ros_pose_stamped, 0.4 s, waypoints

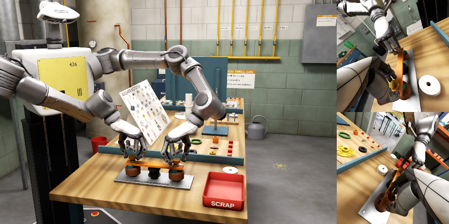R 524 55 876, -1 0 -100, 81 59 -1, 32, tips 15 26 134, 25 74 135, 6 75 135, -11 45 65. L 667 148 874, 1 -1 -100, 47 88 0, 35, tips 14 -25 134, 26 -75 136, 7 -76 135, -11 -45 66. Base. Camera 1366 -557 1324, -70 67 -26, 69 72 -1
right_pose: {position: {x: 0.5241, y: 0.0545, z: 0.8755}, orientation: {x: -0.452, y: -0.892, z: 0.004, w: 0.006}}
right_gripper: {position: 0.0318}
right_thumb: {thumb_x: 0.0145, thumb_y: 0.0261, thumb_z: 0.1341}
right_index: {index_x: 0.0252, index_y: 0.0737, index_z: 0.1354}
right_middle: {middle_x: 0.0065, middle_y: 0.0745, middle_z: 0.1349}
right_ring: {ring_x: -0.0107, ring_y: 0.0449, ring_z: 0.0654}
left_pose: {position: {x: 0.6669, y: 0.1479, z: 0.8745}, orientation: {x: 0.242, y: 0.970, z: -0.002, w: 0.003}}
left_gripper: {position: 0.0348}
left_thumb: {thumb_x: 0.0143, thumb_y: -0.0247, thumb_z: 0.1338}
left_index: {index_x: 0.0256, index_y: -0.0753, index_z: 0.1355}
left_middle: {middle_x: 0.0068, middle_y: -0.0760, middle_z: 0.1354}
left_ring: {ring_x: -0.0107, ring_y: -0.0450, ring_z: 0.0656}
base: {forward: 0.0000, left: 0.0000, turn_left: 0.000}

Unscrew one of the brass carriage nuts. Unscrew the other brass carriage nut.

right_pose: {position: {x: 0.5242, y: 0.0570, z: 0.8749}, orientation: {x: -0.784, y: -0.621, z: 0.000, w: 0.002}}
right_gripper: {position: 0.0241}
right_thumb: {thumb_x: 0.0155, thumb_y: 0.0310, thumb_z: 0.1340}
right_index: {index_x: 0.0252, index_y: 0.0703, index_z: 0.1355}
right_middle: {middle_x: 0.0065, middle_y: 0.0720, middle_z: 0.1349}
right_ring: {ring_x: -0.0107, ring_y: 0.0437, ring_z: 0.0715}
left_pose: {position: {x: 0.6685, y: 0.1458, z: 0.8742}, orientation: {x: 0.628, y: 0.778, z: 0.001, w: 0.000}}
left_gripper: {position: 0.0246}
left_thumb: {thumb_x: 0.0155, thumb_y: -0.0307, thumb_z: 0.1349}
left_index: {index_x: 0.0256, index_y: -0.0703, index_z: 0.1356}
left_middle: {middle_x: 0.0068, middle_y: -0.0692, middle_z: 0.1357}
left_ring: {ring_x: -0.0106, ring_y: -0.0438, ring_z: 0.0716}
base: {forward: 0.0001, left: 0.0000, turn_left: 0.000}
